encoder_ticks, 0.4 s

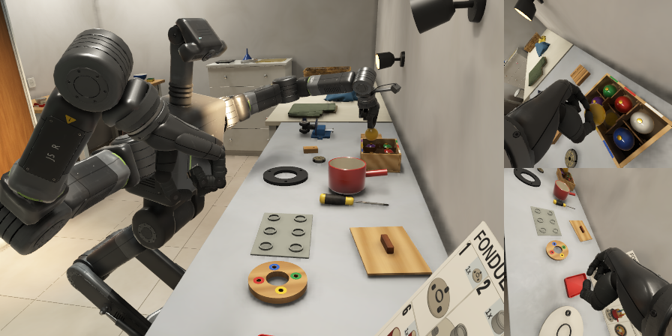R joints 110 81 -53 84 117 -110 -36, 384 -466 1083, 0 0 -100, 57 82 0, 1, tips 18 34 107, 19 59 108, 7 43 74, -10 40 66, -22 39 60. L joints 116 70 -97 83 57 -101 93, 511 579 916, 0 0 -100, -7 -100 0, 1, tips 18 -34 106, 19 -56 108, 7 -44 68, -10 -41 60, -21 -40 54. Torso joints 169. Base. Camera 663 -886 1316, -38 85 -35, 92 39 -5
3304,2972,1442,3000,3375,802,1633,1,18,34,107,19,59,108,7,43,74,-10,40,66,-22,39,60,3364,2841,943,2988,2695,895,3102,1,18,-34,106,19,-56,108,7,-44,68,-10,-41,60,-21,-40,54,169,0,0,2048

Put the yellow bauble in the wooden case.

3304,2972,1442,3000,3375,802,1633,1,18,35,107,19,58,108,6,43,73,-10,40,66,-21,39,60,3338,2839,936,2990,2684,913,3118,0,18,-36,105,19,-53,107,7,-44,68,-10,-40,60,-20,-40,55,169,0,0,2048
